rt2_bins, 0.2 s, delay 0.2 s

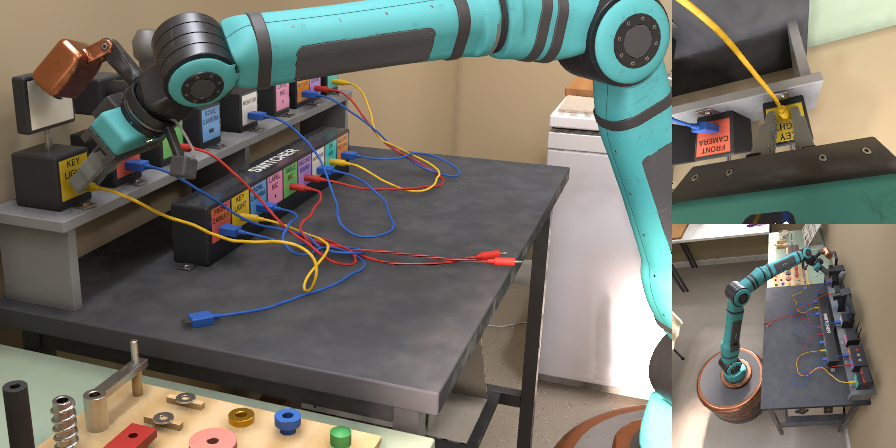R 853 482 164, 72 -3 -70, 4 100 0, 21. Camera 211 1380 463, 31 -89 -32, -94 -33 1

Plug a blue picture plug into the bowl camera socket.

0 108 130 136 128 126 134 207
